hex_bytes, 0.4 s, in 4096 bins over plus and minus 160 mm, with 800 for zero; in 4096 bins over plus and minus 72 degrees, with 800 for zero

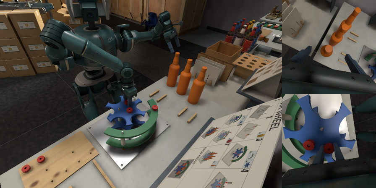R -54 576 594, 0 100 0, -61 0 79, 29. L 252 421 983, 45 85 -27, -51 0 -86, 110. Base. Camera 724, 2 65 76, 100 -3 0

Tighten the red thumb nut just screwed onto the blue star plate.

800800800800800822FFF800800800800800800000800800800
